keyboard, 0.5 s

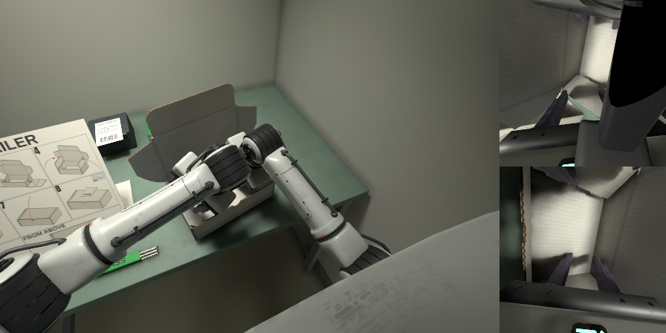R -45 553 435, -27 88 39, -50 -47 73, 50. L -161 507 330, -48 82 32, 69 58 -44, 75. Base. Head -24 50. Camera 581, 0 76 65, 100 0 0

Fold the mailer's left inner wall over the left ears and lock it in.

R> f3 L> a6 f13 s4 k10 e7 l2 z21
